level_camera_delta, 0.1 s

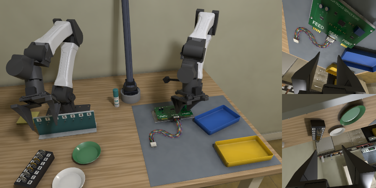R -337 517 546, 23 65 -72, 97 -9 23, 75. L 168 566 685, 4 94 -33, 88 12 45, 54. Camera 650, 0 58 82, 100 0 0

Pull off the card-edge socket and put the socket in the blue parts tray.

L495499505497513491500
